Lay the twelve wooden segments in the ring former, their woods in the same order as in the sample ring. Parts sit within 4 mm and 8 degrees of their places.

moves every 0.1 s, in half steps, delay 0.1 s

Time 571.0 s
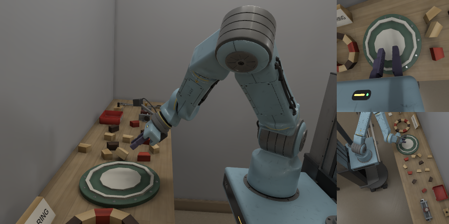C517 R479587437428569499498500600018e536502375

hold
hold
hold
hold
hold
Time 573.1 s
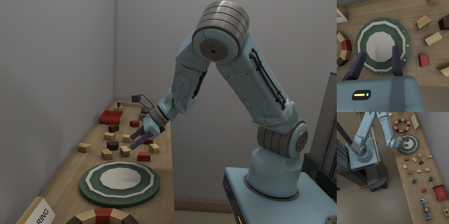C517 R476587449428569490485499599063e527500390

R481498593499476503500
R482500595501476502500e458510616
R481506593500476500500e461520609
R482516589500478500500
R484530577501480502500
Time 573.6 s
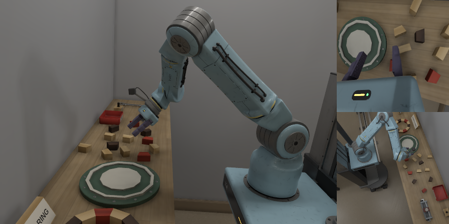C517 R471588475432568473463500593063e514500423

R488542557499482503500
R492554537498486501500
R496558518500494500500
R499552504
R501540502
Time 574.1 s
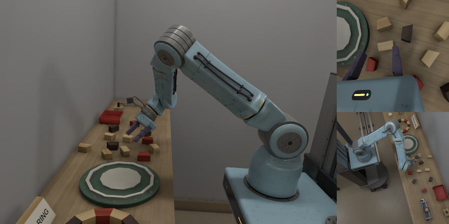C517 R468602486435567464452500588063e506511443

R500526500500500500500
R500516500
R500506500
hold
hold
R500500500
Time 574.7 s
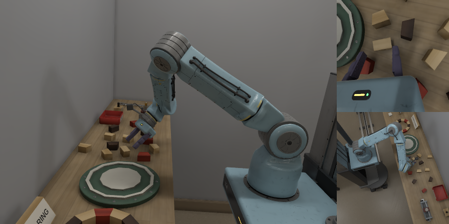C517 R468607486435567464452500588063e503516445

hold
R501504497502500499500
R501508496
R496512495
R489518493500498500500
R484524491e484526491
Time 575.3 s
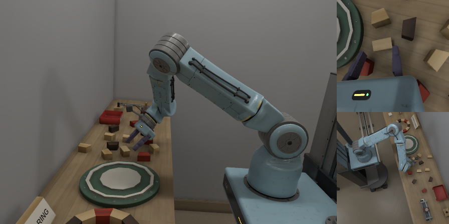C517 R468609485435568465452499588063e502517444

R483526489
R486522490
R492516494
R497508497
hold
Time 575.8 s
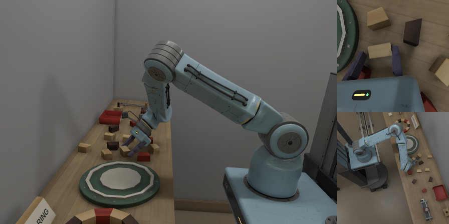C517 R465614483435568464451499587063e499522442

hold
R500500500500500500460
R500500500500500500460
R500500500500500500460
R500500500500500500470
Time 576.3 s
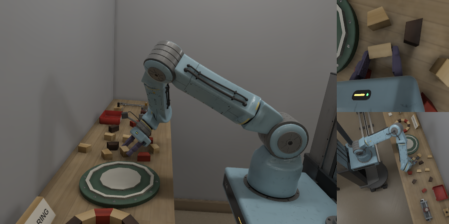C517 R465615483435567464451499587047e499523442

hold
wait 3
R500496500502500499500
R500494500503500497500
R500492500507500489500
R500492500512500479500
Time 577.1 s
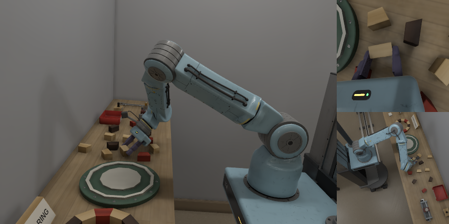C517 R465614483436569465451499587046e499522441

R499494498516502471500
R499498498517502469500
R500498500517500469500
R501498502519500468500
R500498500519502468500
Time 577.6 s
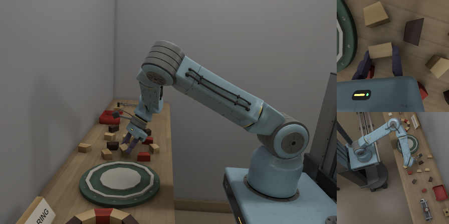C517 R465612483456586476451499587046e499523428

R499498498519502468500
R500500500517500469500
R500498500519500468500e490536459
R501500502519502468500
R500500500519502468500
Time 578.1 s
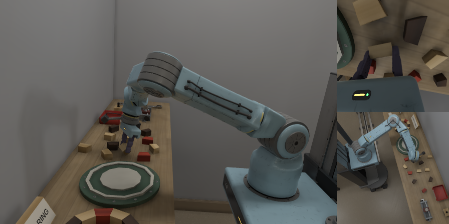C517 R465612483483598492451499587046e497529416

R500502500517500469500
R500500500517500469500
R500502500519500468500
R500502500519500468500
R500502500517502469500
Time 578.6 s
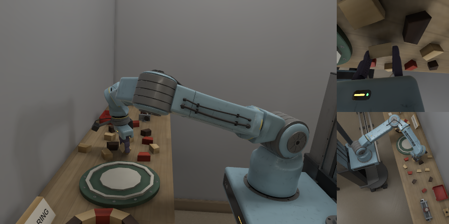C517 R465612483514599509451499587046e495540409

R498502501516502471500
R498504501513500476500
R500506500509500484500
R502506499
R500508500501500497517
